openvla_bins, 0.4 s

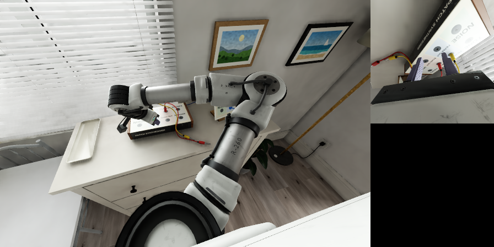R -150 -15 566, 13 24 96, -89 -40 23, 47. Base. Head -15 47. Camera 506, 0 -69 -73

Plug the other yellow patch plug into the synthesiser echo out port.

165 137 125 141 184 183 108 128 128 128 128 128
